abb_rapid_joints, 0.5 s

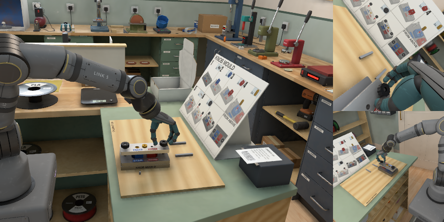R joints 69 25 79 112 -42 32 24, 514 24 940, -2 0 -100, 99 13 -2, 34, tips 13 16 104, 20 62 105, 5 62 105. Torso joints 473. Base. Camera 305 -785 1398, 24 89 -39, 97 -23 5
MoveAbsJ [68.6,25.0,79.2,111.6,-42.3,31.8,24.1], vmax, fine, tool0;
g_MoveTo 33.7;
Set_thumb [12.7,15.9,104.2];
Set_index [20.3,62.3,105.0];
Set_middle [5.4,62.2,104.9];
Set_torso [473.3];
Set_base [0.0,0.0,0.0];

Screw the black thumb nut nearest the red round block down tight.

MoveAbsJ [57.5,69.5,92.2,81.6,-38.5,74.4,-59.3], vmax, fine, tool0;
g_MoveTo 29.8;
Set_thumb [12.6,19.0,104.2];
Set_index [20.3,59.3,105.0];
Set_middle [5.4,59.2,104.9];
Set_base [0.1,0.0,0.0];
